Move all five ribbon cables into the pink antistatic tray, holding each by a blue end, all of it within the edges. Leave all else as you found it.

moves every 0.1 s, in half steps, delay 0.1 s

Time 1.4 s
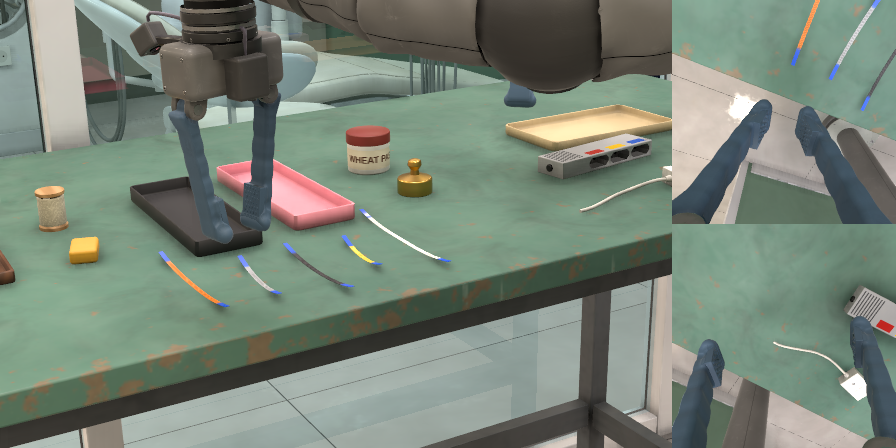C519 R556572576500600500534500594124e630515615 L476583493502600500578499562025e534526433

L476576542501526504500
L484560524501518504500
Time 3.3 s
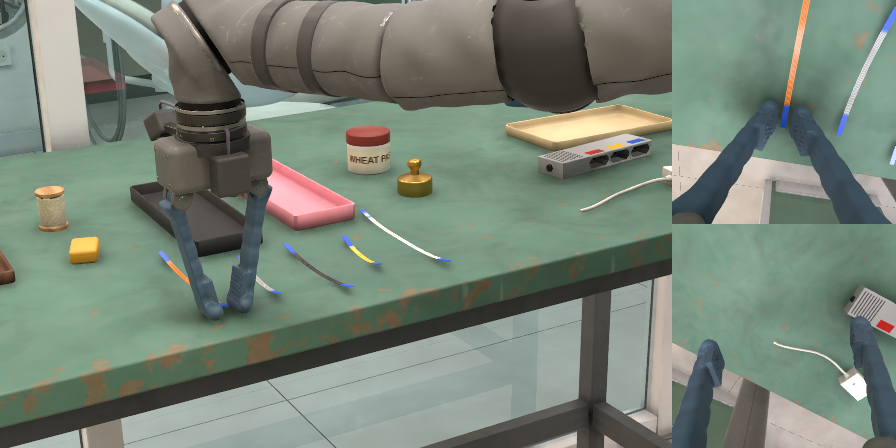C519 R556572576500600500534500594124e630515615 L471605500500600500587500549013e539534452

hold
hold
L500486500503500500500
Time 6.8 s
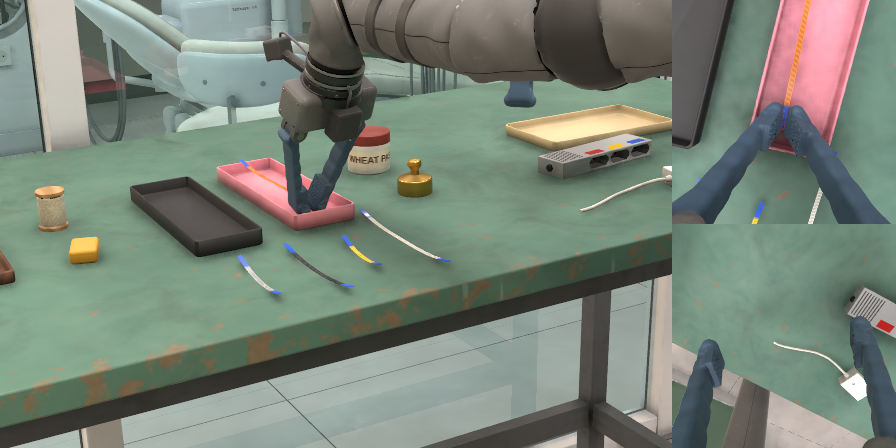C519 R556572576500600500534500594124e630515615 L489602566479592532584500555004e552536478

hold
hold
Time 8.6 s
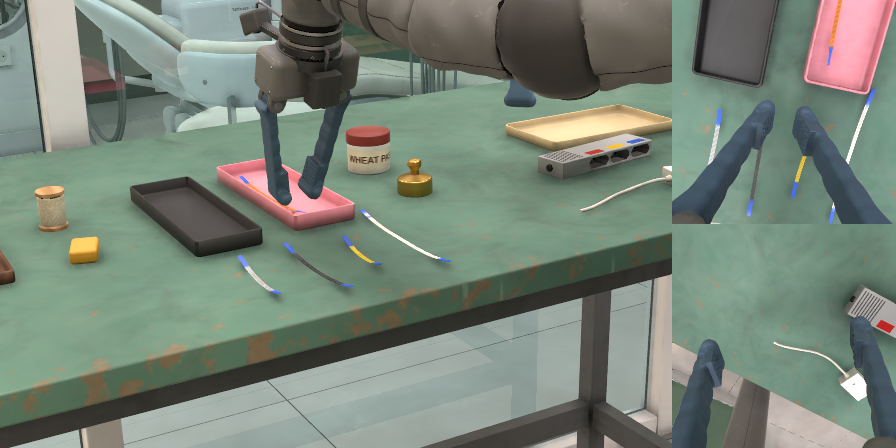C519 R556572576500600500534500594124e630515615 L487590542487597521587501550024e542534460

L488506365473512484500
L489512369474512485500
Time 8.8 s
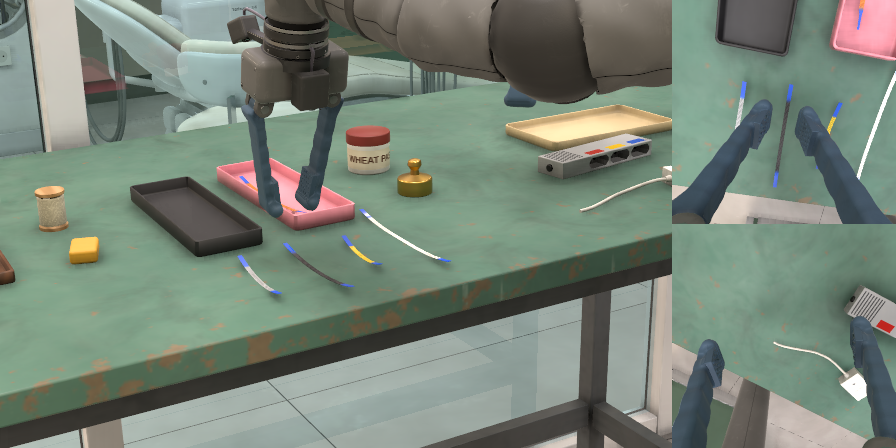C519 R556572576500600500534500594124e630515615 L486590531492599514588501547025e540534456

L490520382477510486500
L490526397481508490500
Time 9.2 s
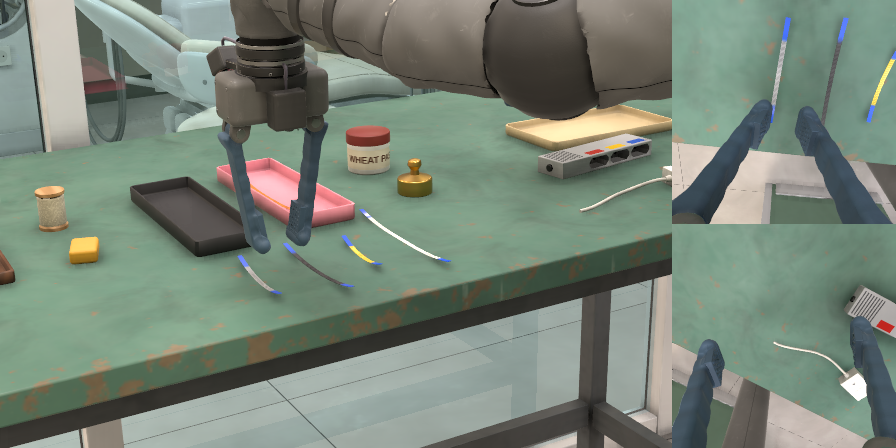C519 R556572576500600500534500594124e630515615 L484594511499600502591500542025e538534447

L499522477
L499512490499500498500
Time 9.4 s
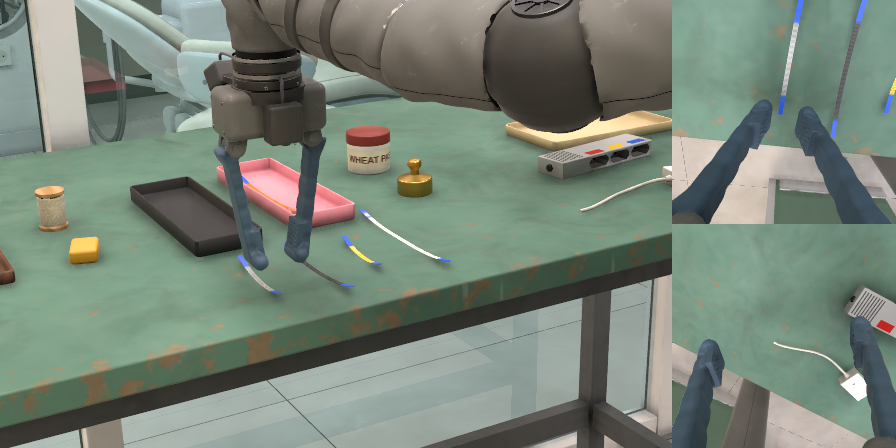C519 R556572576500600500534500594124e630515615 L484596508499600501591500541025e538536444

hold
hold
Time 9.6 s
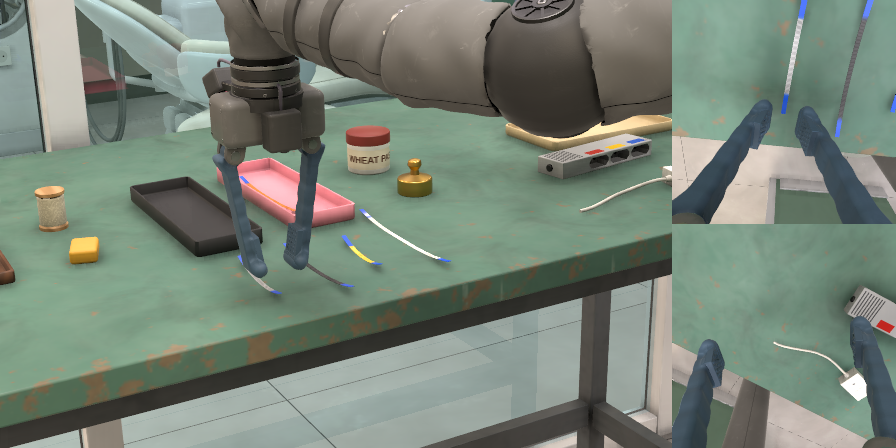C519 R556572576500600500534500594124e630515615 L484597507500600501591500541025e538537443

hold
L500510500
L500522500
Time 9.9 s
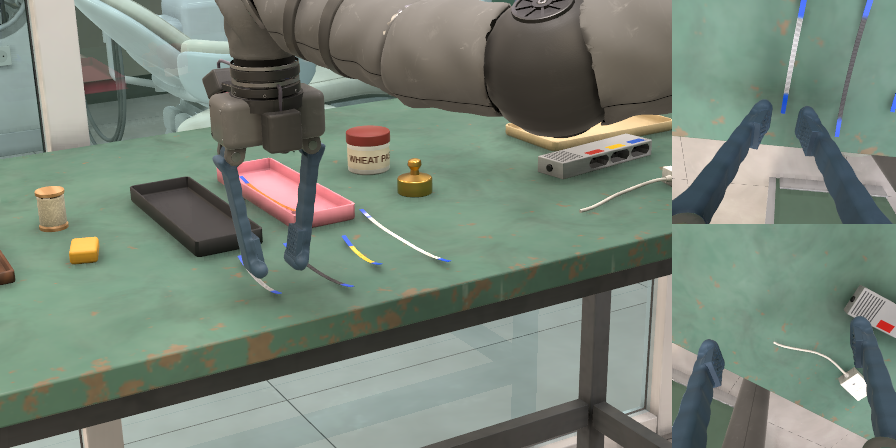C519 R556572576500600500534500594124e630515615 L484597507500600500591500541025e538537443

L500536500
L500542500500502500489
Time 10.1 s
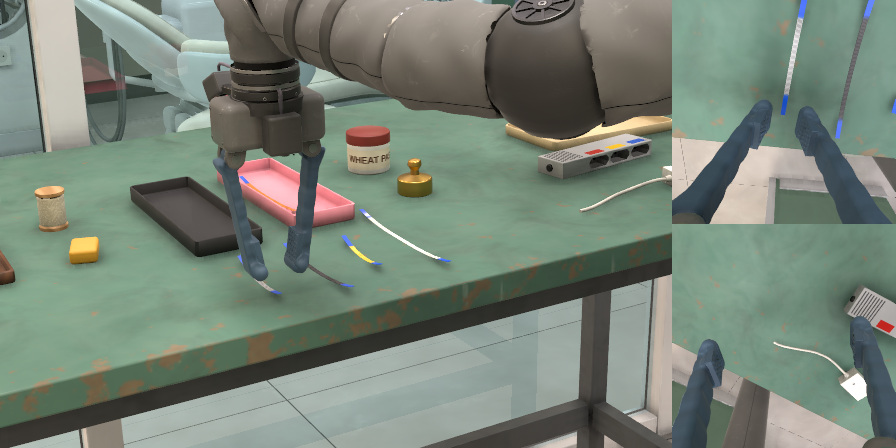C519 R556572576500600500534500594124e630515615 L484598507500600500591500541025e538537443

L500536500
L500524500
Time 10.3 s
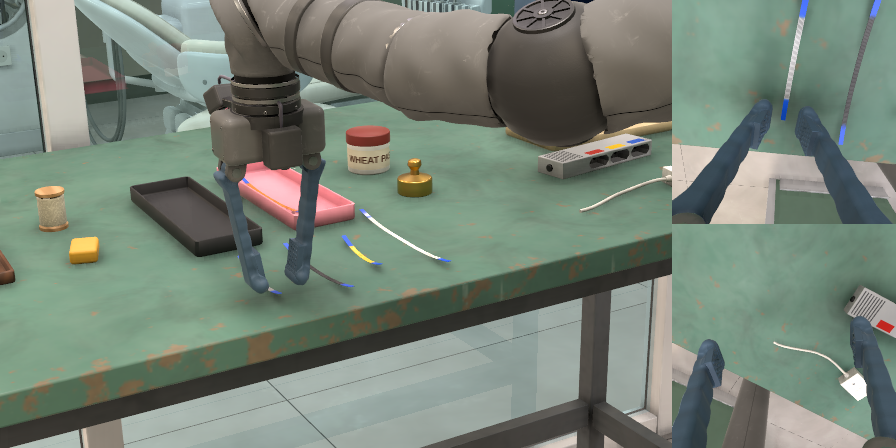C519 R556572576500600500534500594124e630515615 L484602507500600500591500541025e538539444

hold
hold
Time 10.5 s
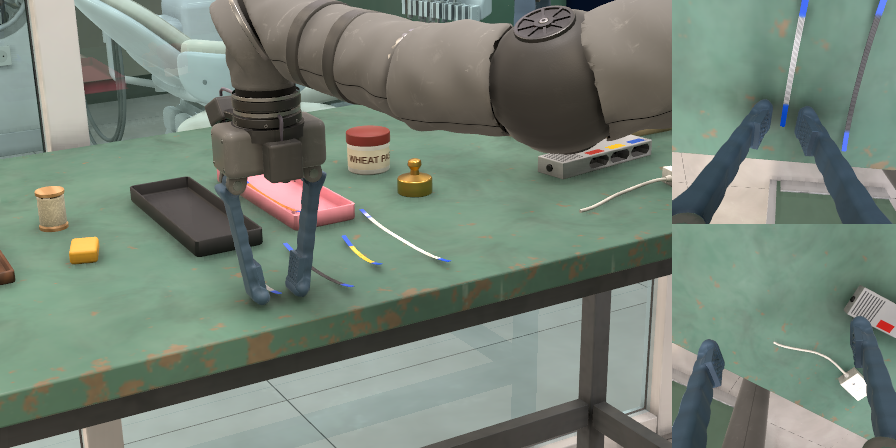C519 R556572576500600500534500594124e630515615 L484604507500600500592500540018e539540444

L500502500
L500502500500500500493
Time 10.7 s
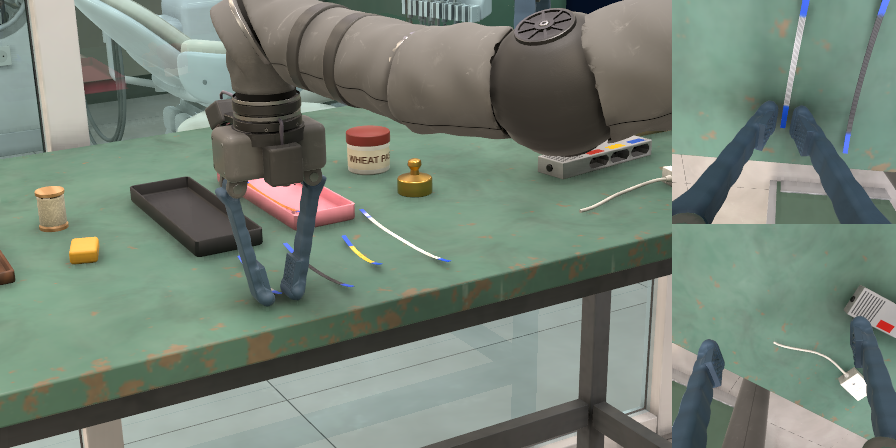C519 R556572576500600500534500594124e630515615 L484605507500600500592500540014e539540444

hold
L500500500
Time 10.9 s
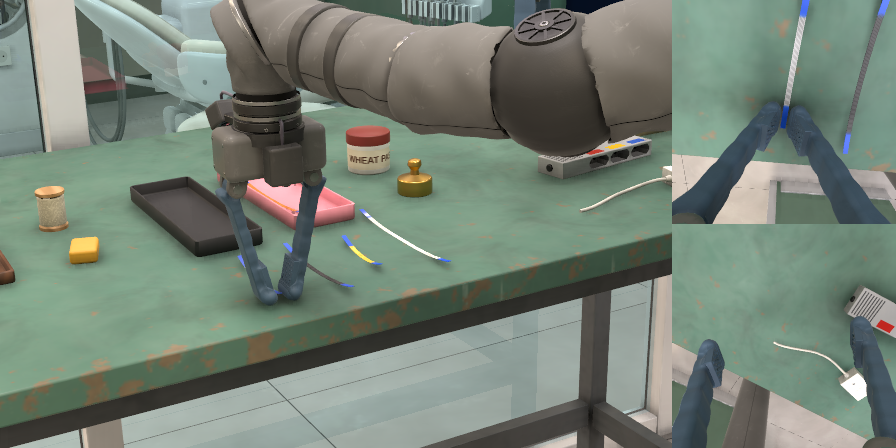C519 R556572576500600500534500594124e630515615 L484605507500600500592500540006e539540444

hold
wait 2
L500488500
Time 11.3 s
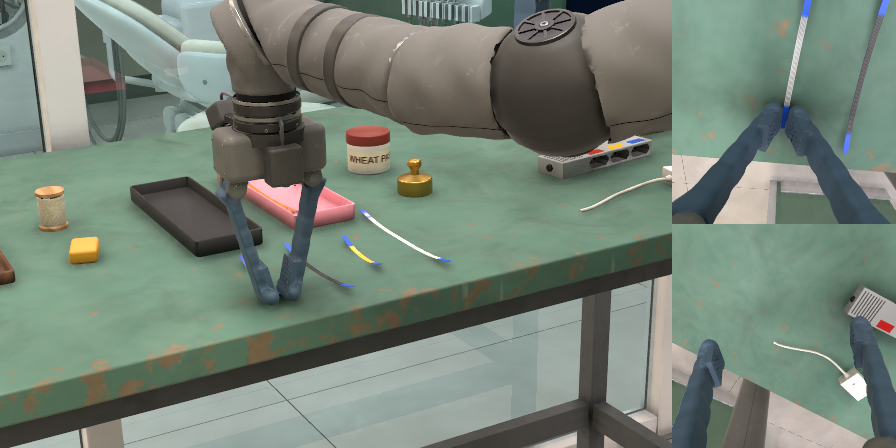C519 R556572576500600500534500594124e630515615 L484605507500600500592500540005e539540444

L500472503
L501448513
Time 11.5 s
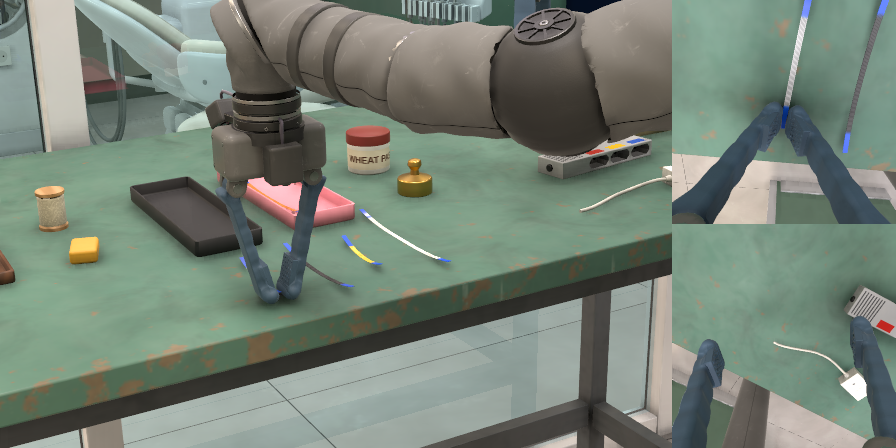C519 R556572576500600500534500594124e630515615 L484604507500600500592500540005e539540444

L504434529
L507434563505498503500
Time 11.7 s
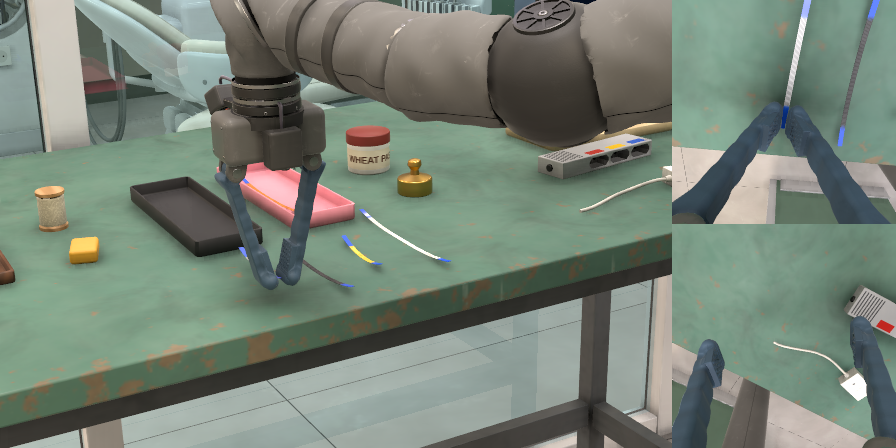C519 R556572576500600500534500594124e630515615 L484600508500600500592500540005e538539444

L512448593510496505500e507464557
L513468619518494508500
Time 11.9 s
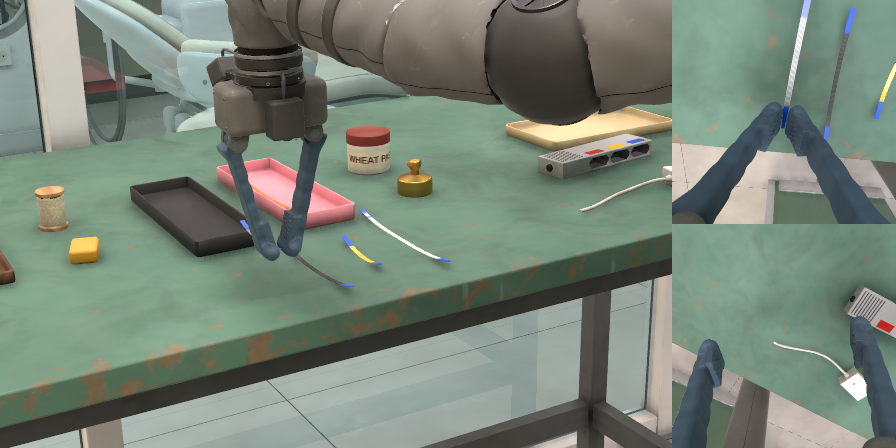C519 R556572576500600500534500594124e630515615 L484594514499600502591500541005e538535447

L515482630523494512500
L515494633529492515500
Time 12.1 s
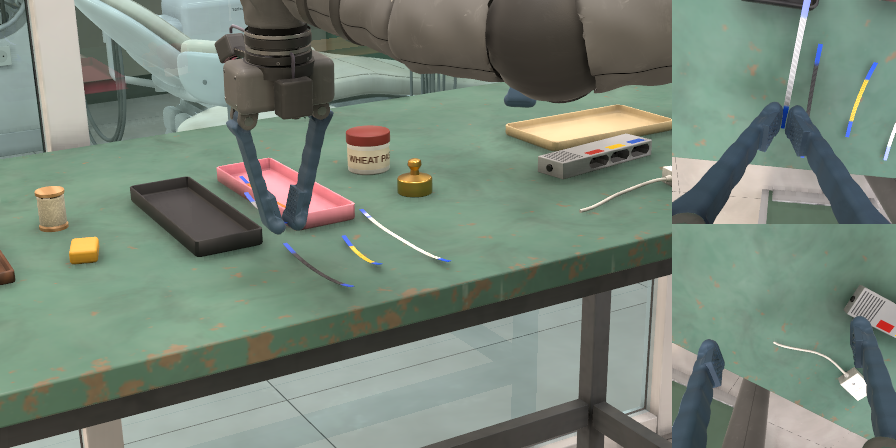C519 R556572576500600500534500594124e630515615 L486591524497600507591500542005e539533453

L515500636530492516500
L515506636530492516500
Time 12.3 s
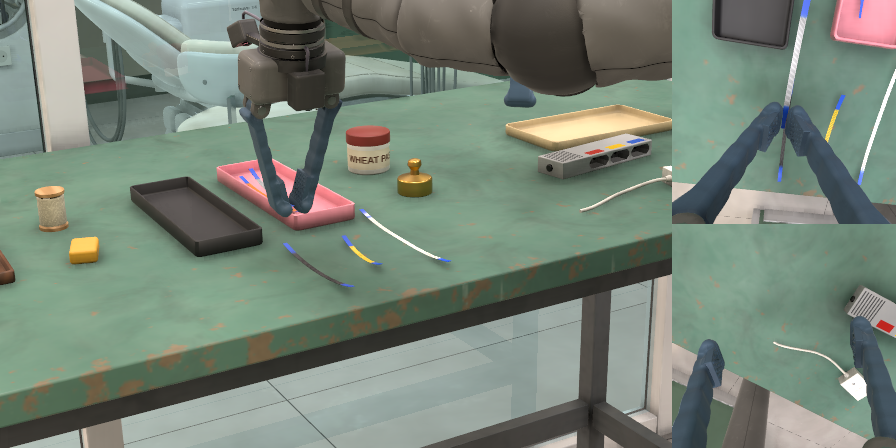C519 R556572576500600500534500594124e630515615 L487591535493599515590500545005e541533457

L515510633530492516500
L514514623526494515500
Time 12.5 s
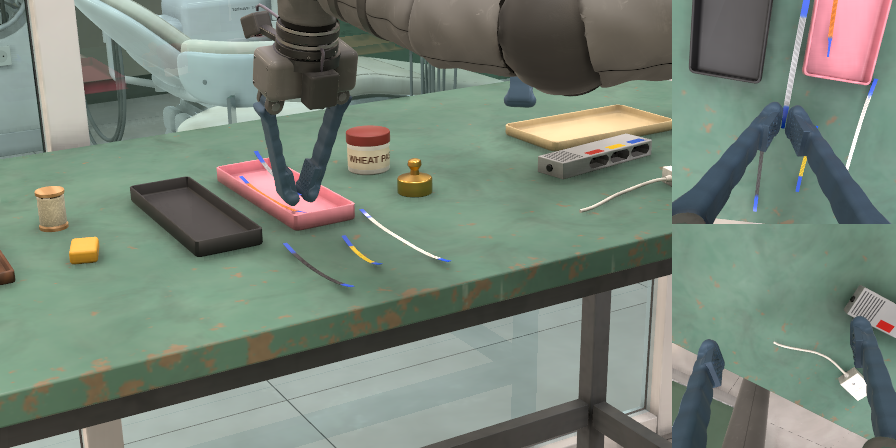C519 R556572576500600500534500594124e630515615 L488591546488597523588500547005e543534462

L511518607520494511500
L509518583
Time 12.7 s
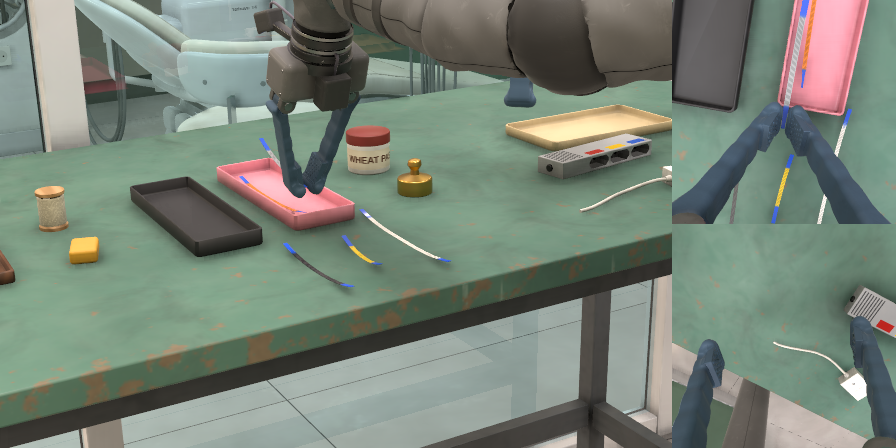C519 R556572576500600500534500594124e630515615 L489592557484594529588500548005e545535467

L506516556507498505500
L504510531
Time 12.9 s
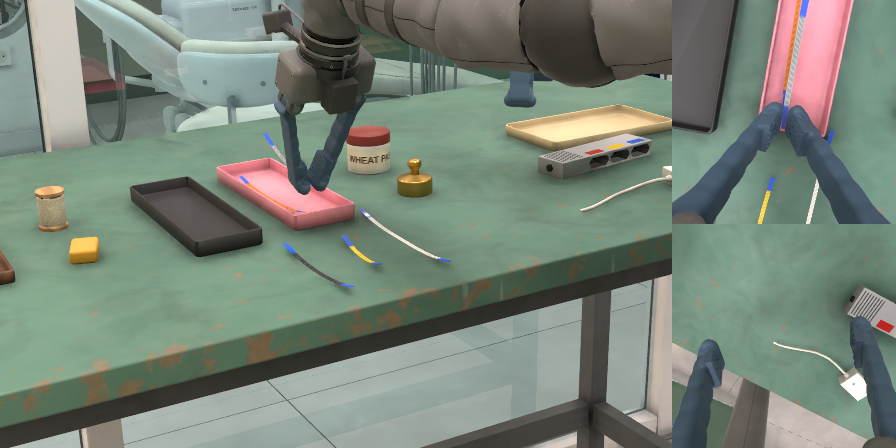C519 R556572576500600500534500594124e630515615 L490594564482593532587500549005e549535473

hold
hold
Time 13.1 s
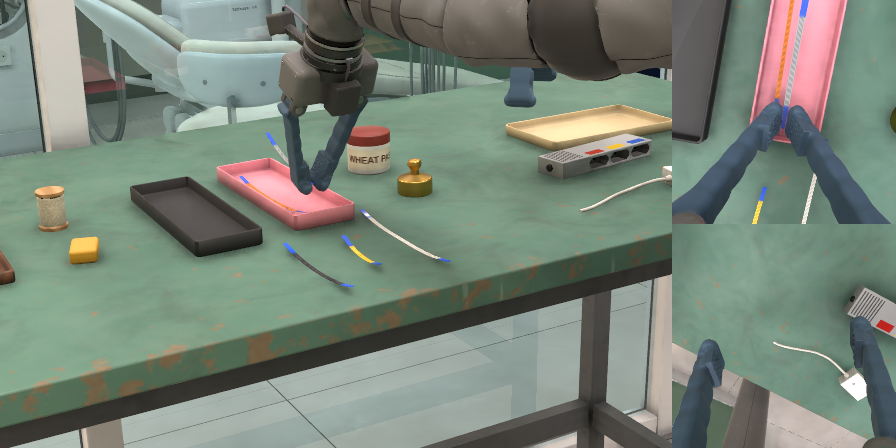C519 R556572576500600500534500594124e630515615 L491595566482593533587500549005e551534476

hold
hold
L499508498
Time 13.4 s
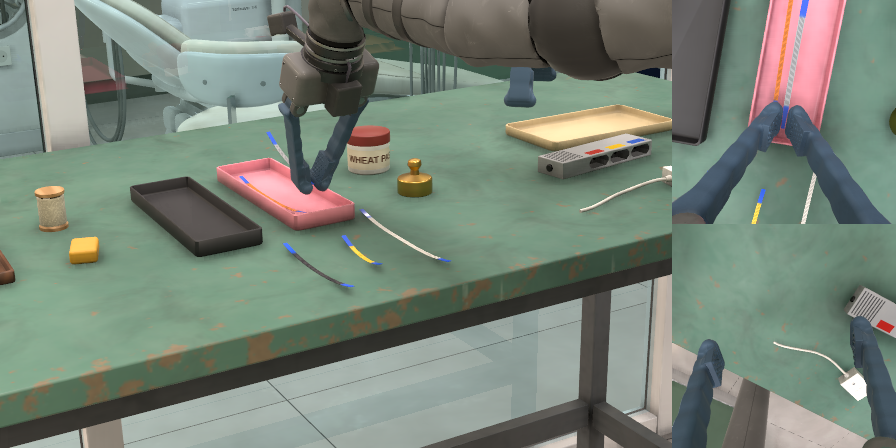C519 R556572576500600500534500594124e630515615 L491595566481593533587500549005e551534477

L497516500
L498526501
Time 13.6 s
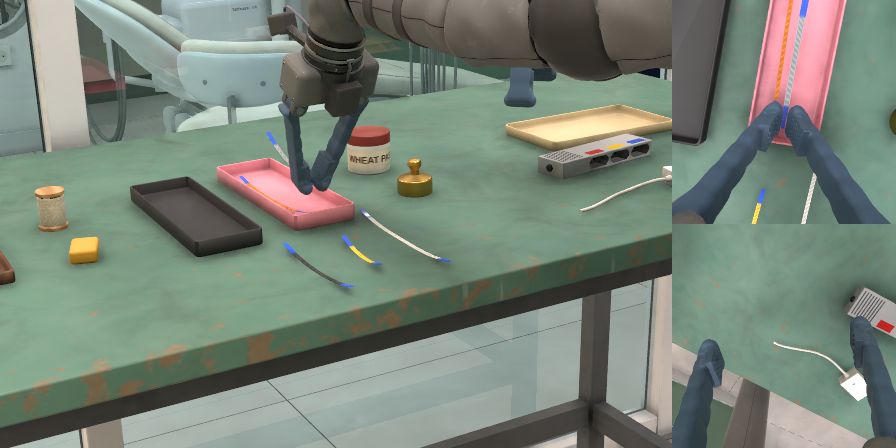C519 R556572576500600500534500594124e630515615 L491595566481593533587500549005e551534476

L501530502
L501526502
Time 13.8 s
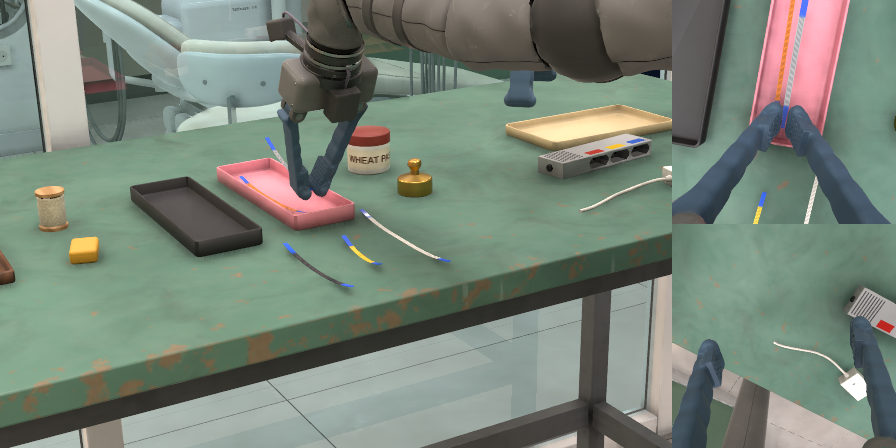C519 R556572576500600500534500594124e630515615 L490597566481593533587500550005e551535477

L500518500500502500507
hold
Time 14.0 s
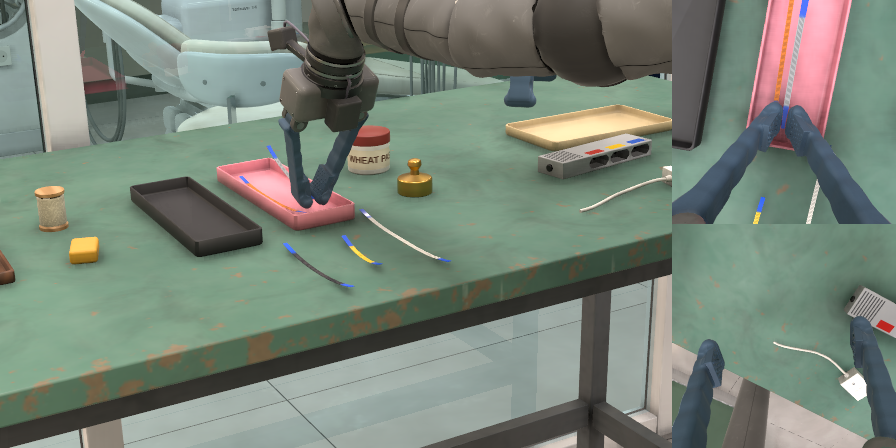C519 R556572576500600500534500594124e630515615 L490600566481593533587500549005e552536478

hold
hold
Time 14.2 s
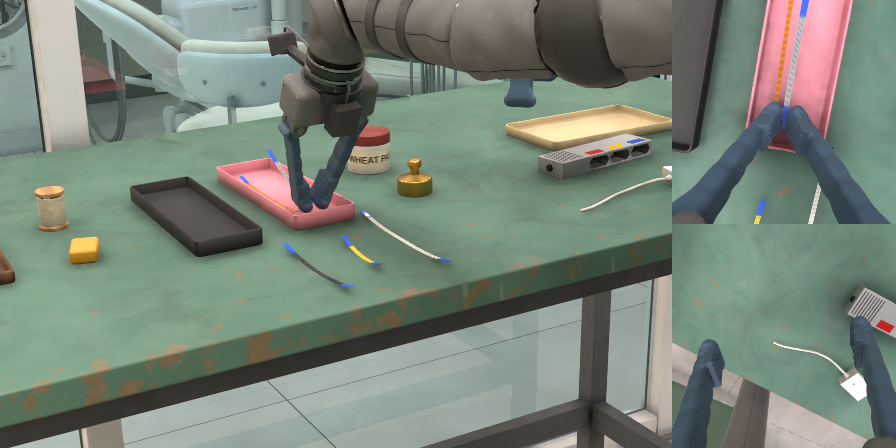C519 R556572576500600500534500594124e630515615 L490601566481593533587500549010e552536478

hold
hold
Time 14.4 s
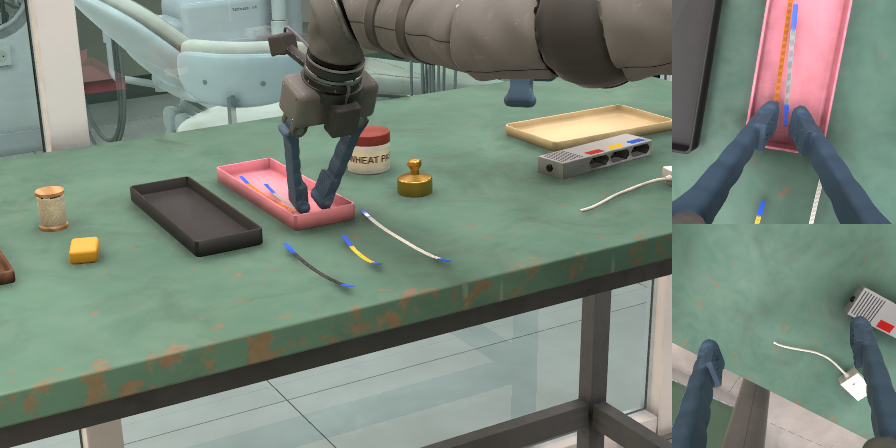C519 R556572576500600500534500594124e630515615 L490601566481593533587500549012e552536478

hold
hold
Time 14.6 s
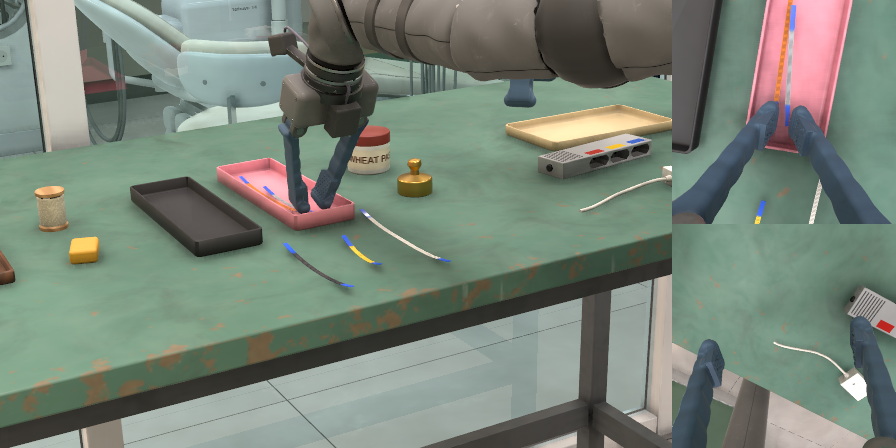C519 R556572576500600500534500594124e630515615 L490601566481593533587500549012e552536478

hold
L500486500
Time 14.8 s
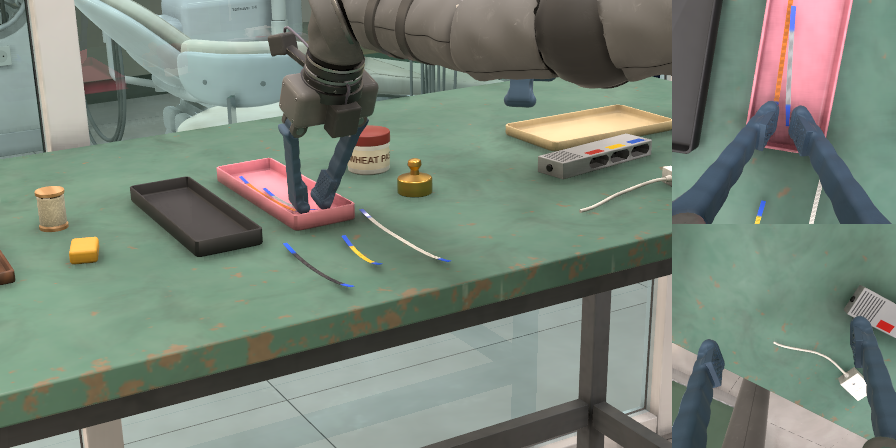C519 R556572576500600500534500594124e630515615 L490601566481593533587500549012e552536478

L500470494
L505452472499500498500e467492450
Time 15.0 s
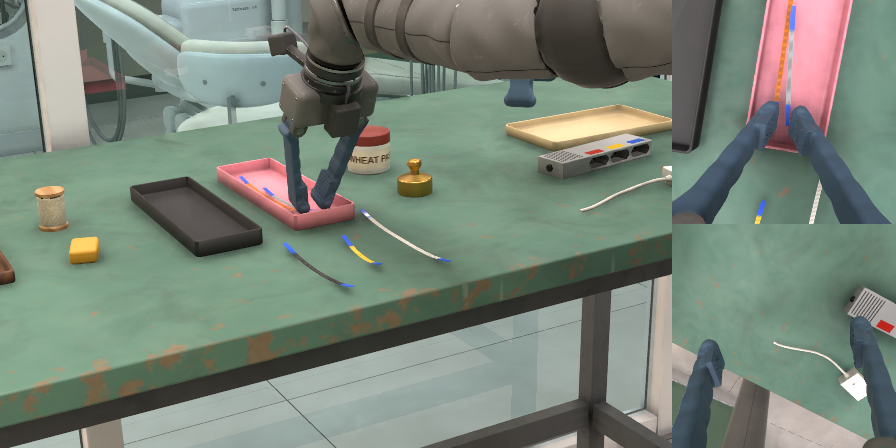C519 R556572576500600500534500594124e630515615 L490600566481593533587500549012e552536478

L511448440493500495513
L520456401486500491500
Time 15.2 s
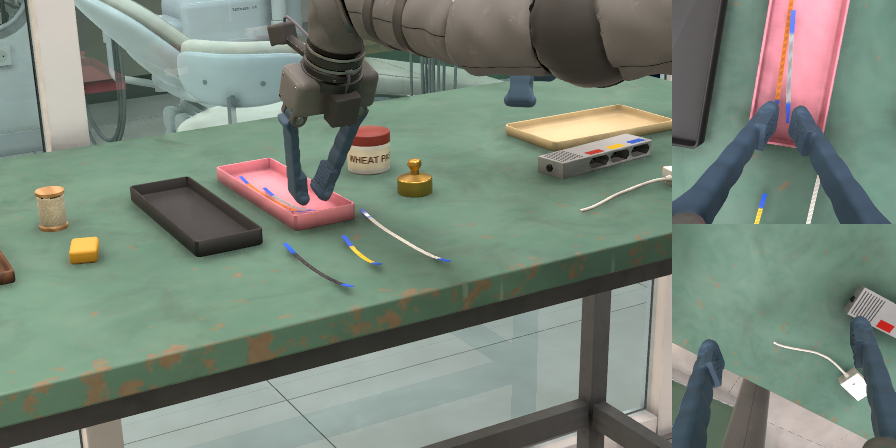C519 R556572576500600500534500594124e630515615 L491596565481593533587500549012e550536475

L526470374478500487500
L528486359473500484500
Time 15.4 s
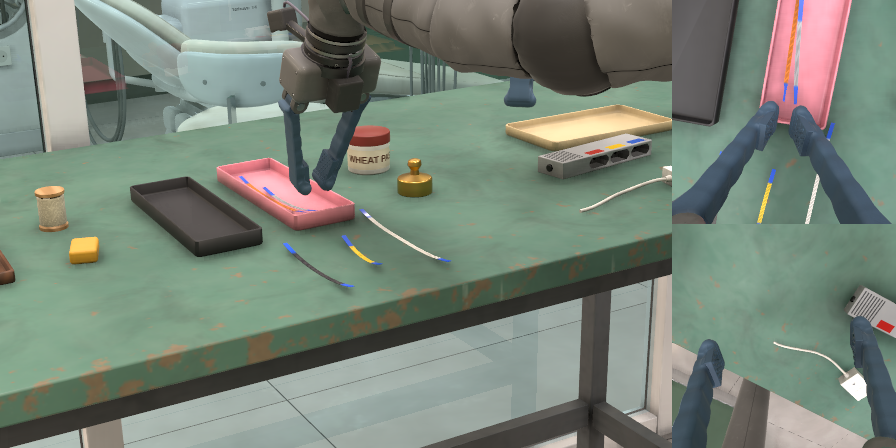C519 R556572576500600500534500594124e630515615 L492592558483594530587500549017e545536467

L528494353470500481500
L529504350469500479500
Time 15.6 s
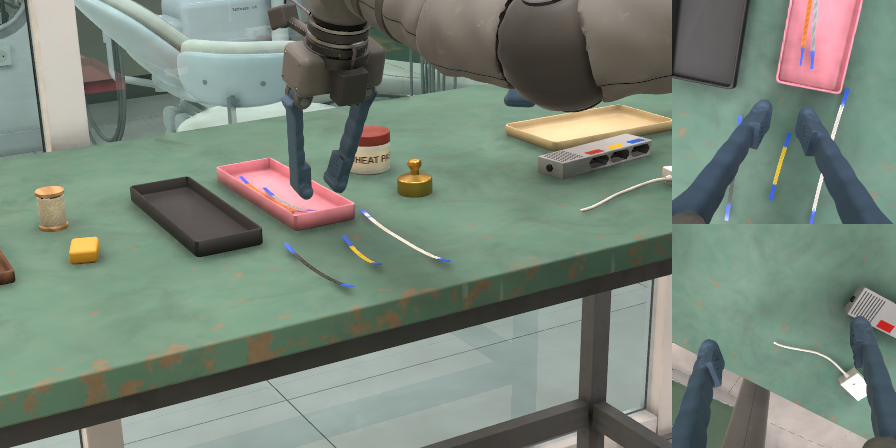C519 R556572576500600500534500594124e630515615 L494590547486596524587501549025e542536458

L528510353469500479500
L528518362471502482500
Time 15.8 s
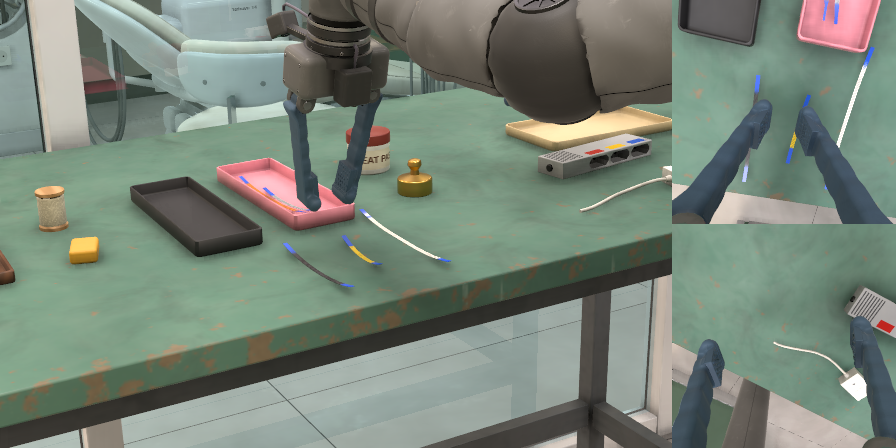C519 R556572576500600500534500594124e630515615 L496590534491598515587500549025e539536450

L524526378477502486500
L519532409484500490500
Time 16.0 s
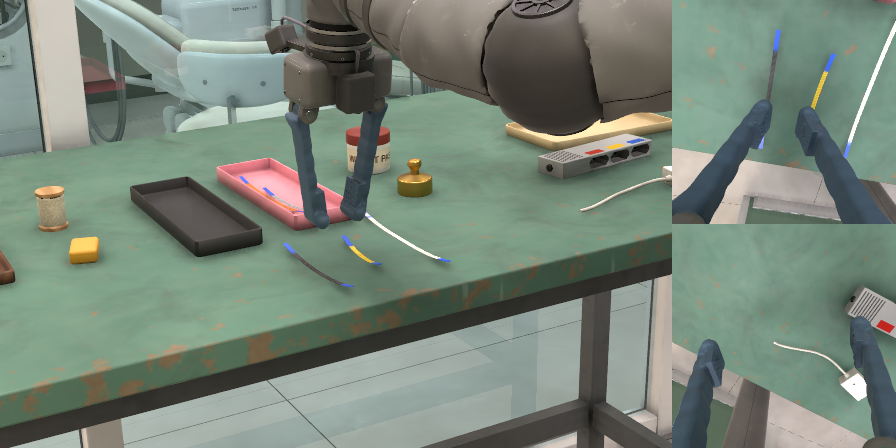C519 R556572576500600500534500594124e630515615 L499591522496600507587500549025e537536443

L513532441
L508524469
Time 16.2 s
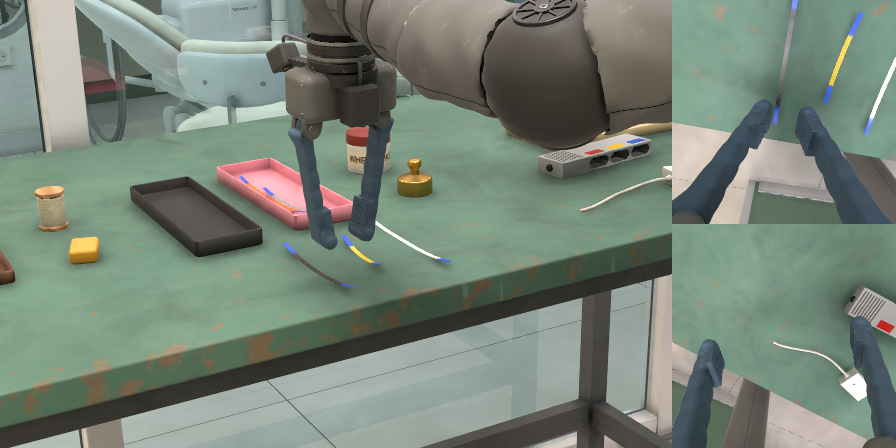C519 R556572576500600500534500594124e630515615 L500594513498600503587500549025e537537437

L502514487497500497500
hold
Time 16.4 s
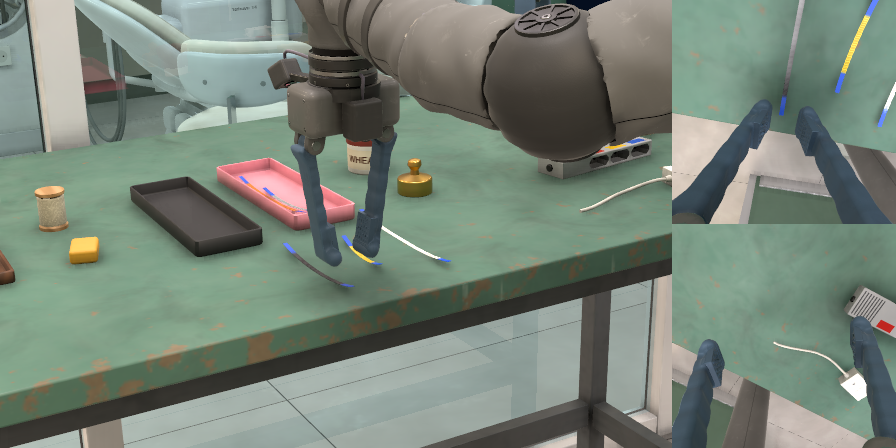C519 R556572576500600500534500594124e630515615 L501596510499600501587500549025e537538434

hold
L500500500
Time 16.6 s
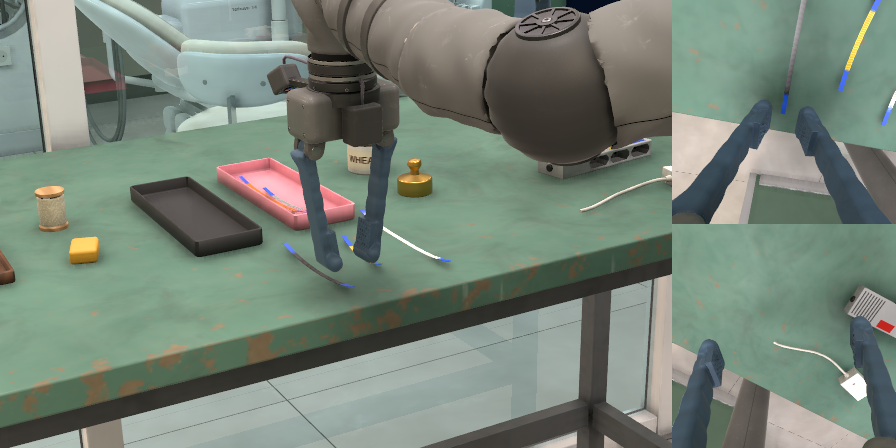C519 R556572576500600500534500594124e630515615 L501597510500600500587500549025e537539434

hold
L500506500
L500516500
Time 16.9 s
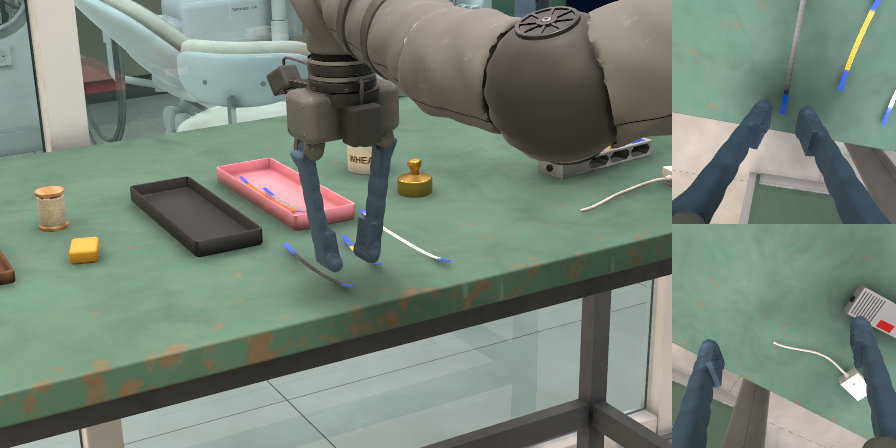C519 R556572576500600500534500594124e630515615 L501597510500600500587500549025e537539434

L500528500
L500540500
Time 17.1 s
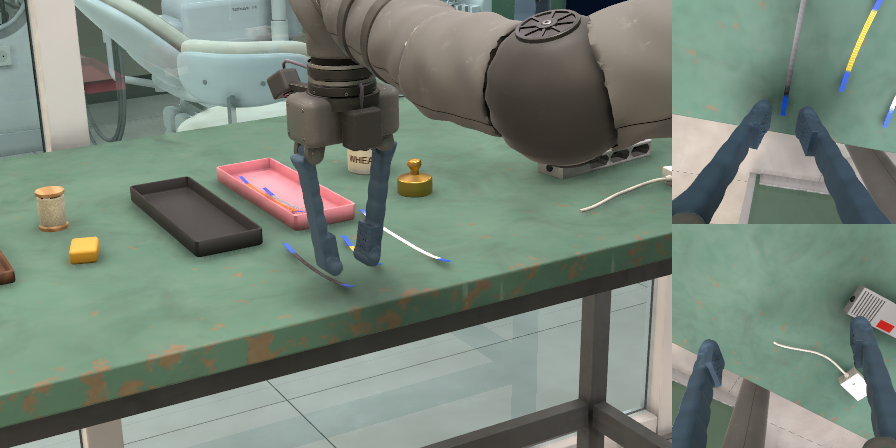C519 R556572576500600500534500594124e630515615 L501598510500600500587500549025e537539434

L499540498500500500488
L500530500
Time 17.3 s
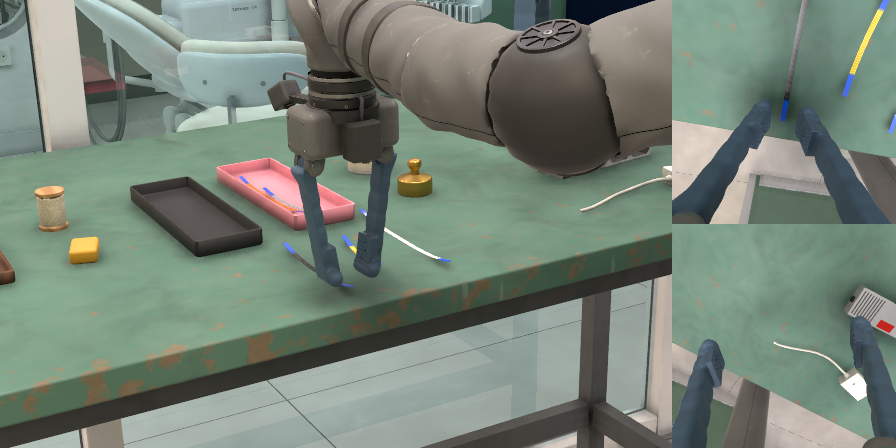C519 R556572576500600500534500594124e630515615 L501602510500600500587500549025e537541435

L499516498
hold
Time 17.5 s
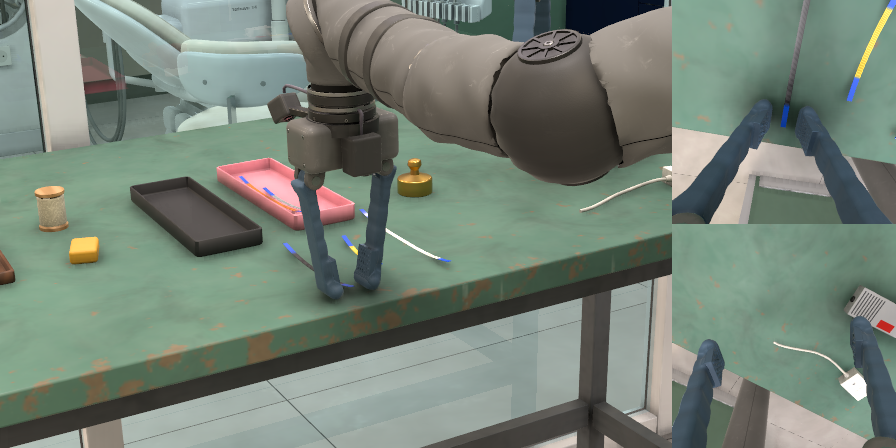C519 R556572576500600500534500594124e630515615 L501604510500600500587500549022e538542435

L500504500
hold
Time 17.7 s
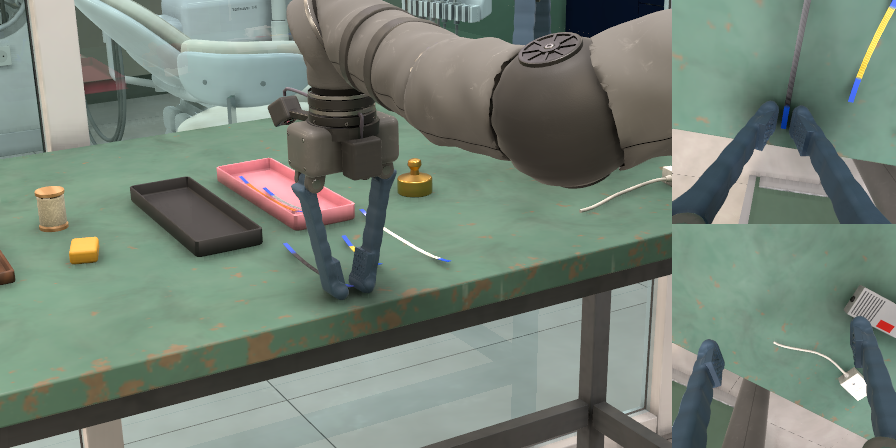C519 R556572576500600500534500594124e630515615 L501605510500600500587500549013e538543435

L500500500500500500493
hold
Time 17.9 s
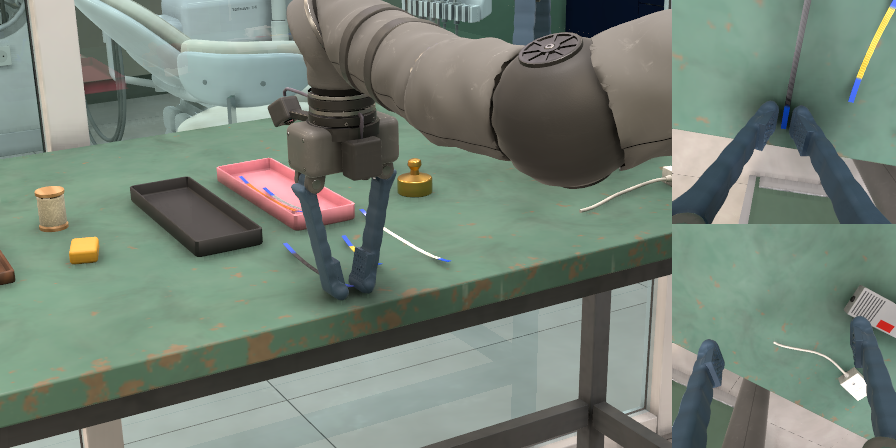C519 R556572576500600500534500594124e630515615 L501605510500600500587500549008e538543435

L500500500
hold
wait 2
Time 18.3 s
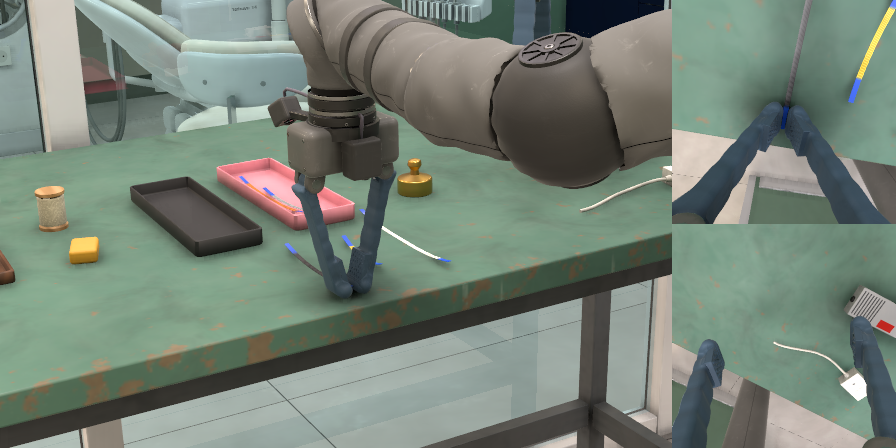C519 R556572576500600500534500594124e630515615 L501605510500600500587500549004e538543435

L500488500500500500496
L500472503501500502500
L498450510505500503500
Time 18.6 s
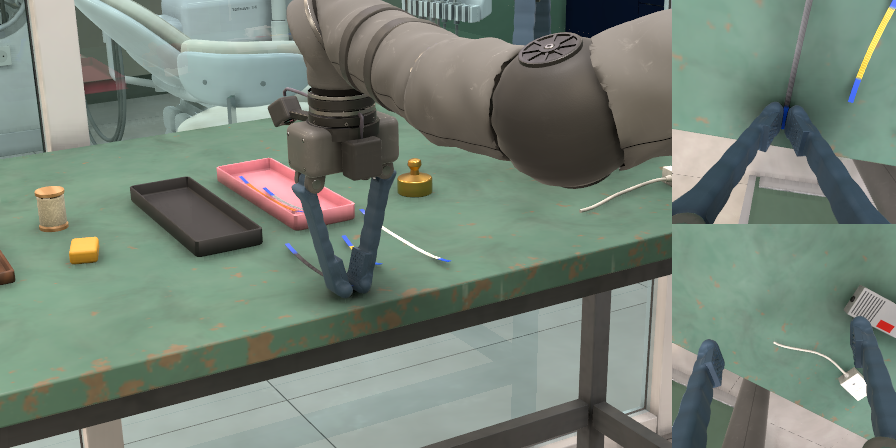C519 R556572576500600500534500594124e630515615 L501605510500600500587500549004e538543435

L495434525510500505509
L489436557514500507500
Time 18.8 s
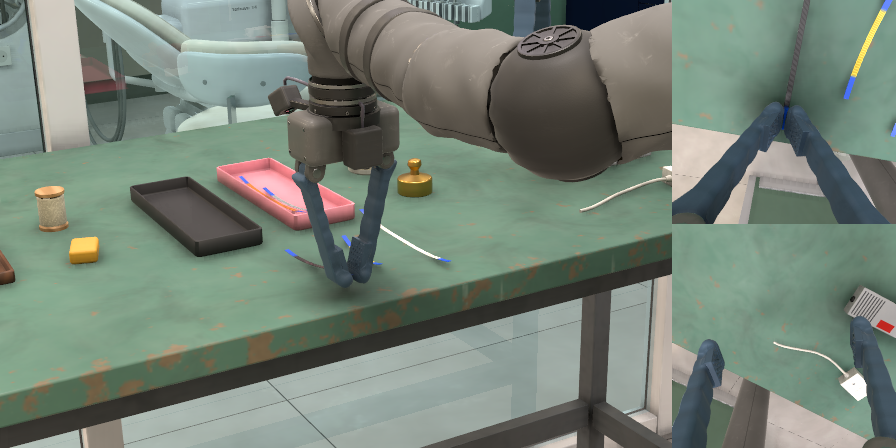C519 R556572576500600500534500594124e630515615 L501601510499600501587500549001e537541434

L485448590516502510500
L481468615519502510500
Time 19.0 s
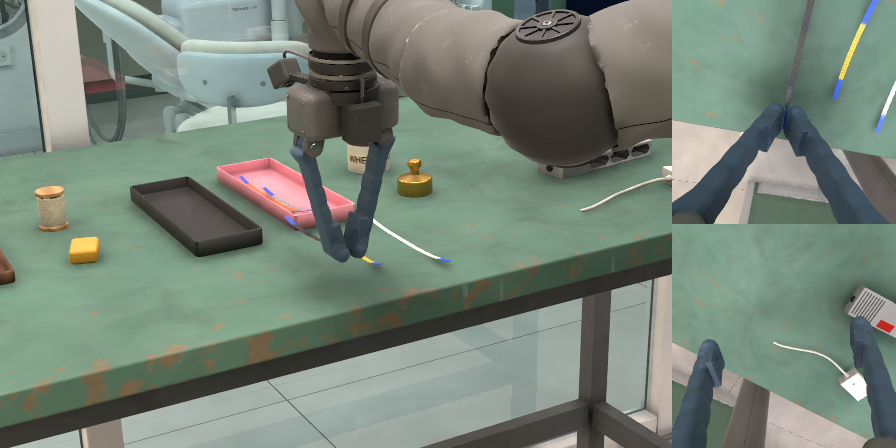C519 R556572576500600500534500594124e630515615 L500595514497600505587500549003e537539435

L480482626522502513500
L478494630523502514500
